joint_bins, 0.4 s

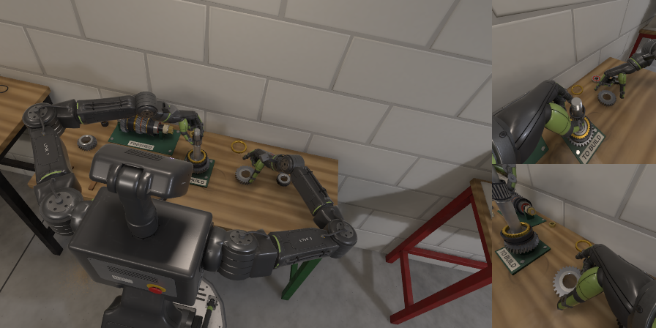R joints 61 62 -70 100 98 -43 12, 492 -186 842, -19 48 -86, 92 40 2, 67, tips 15 -9 124, 15 103 125, 6 44 74, -10 40 66, -22 39 60. L joints 91 43 -86 108 85 -48 55, 477 14 973, -20 -47 -86, -91 41 -1, 19, tips 15 -23 124, 15 -68 125, 6 -44 65, -10 -42 57, -22 -41 52. Torso joints 343. Base. Camera -280 -214 1895, 60 3 -80, 20 -97 12

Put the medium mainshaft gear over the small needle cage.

126 127 128 127 127 130 127 178 128 128 128 128 128 128 128 128 128 128 128 128 128 128 128 128 129 128 129 127 128 128 9 128 128 128 128 128 128 128 128 128 128 128 128 128 128 128 128 128 128 128
